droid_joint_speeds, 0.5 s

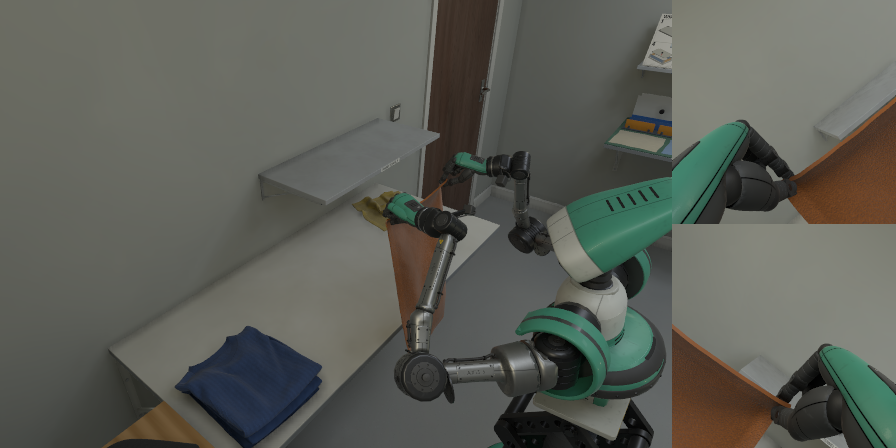R joints 73 26 -17 122 33 -97 27, 517 -137 514, 62 14 -77, 75 17 63, 0, tips 14 39 124, 17 51 126, 7 45 63, -10 43 56, -22 42 51. L joints 89 51 -40 122 51 -78 45, 517 135 512, 62 -16 -77, -75 19 -64, 0, tips 14 -40 125, 16 -53 126, 6 -45 63, -10 -43 56, -22 -41 51. Torso joints 261. Base. Camera -65 1052 1170, 55 -65 -53, -77 -64 -2

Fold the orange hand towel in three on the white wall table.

[-0.01, 0.00, 0.00, -0.01, 0.00, 0.01, -0.01, 1.00, 0.000, 0.000, 0.000, 0.000, 0.000, 0.000, 0.000, 0.000, 0.000, 0.000, 0.000, 0.000, 0.000, 0.000, 0.000, 0.00, -0.01, -0.01, -0.01, -0.01, 0.01, -0.01, 1.00, 0.000, 0.000, 0.000, 0.000, 0.000, 0.000, 0.000, 0.000, 0.000, 0.000, 0.000, 0.000, 0.000, 0.000, 0.000, 0.000, 0.000, 0.000, 0.000]
